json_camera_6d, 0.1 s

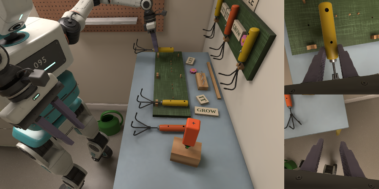R -190 107 482, 38 68 63, -38 74 -56, 40. L 88 -285 1081, 24 81 54, -9 57 -82, 29. Base. Camera 1545, -5 -70 -71
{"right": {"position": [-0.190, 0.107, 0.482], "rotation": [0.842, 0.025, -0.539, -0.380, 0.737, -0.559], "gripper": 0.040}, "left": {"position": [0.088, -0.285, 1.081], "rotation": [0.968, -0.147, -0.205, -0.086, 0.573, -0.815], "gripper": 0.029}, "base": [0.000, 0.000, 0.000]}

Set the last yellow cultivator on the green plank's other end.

{"right": {"position": [-0.190, 0.107, 0.482], "rotation": [0.842, 0.025, -0.539, -0.380, 0.737, -0.560], "gripper": 0.040}, "left": {"position": [0.122, -0.293, 1.114], "rotation": [0.969, -0.145, -0.199, -0.084, 0.564, -0.822], "gripper": 0.000}, "base": [0.000, 0.000, 0.000]}
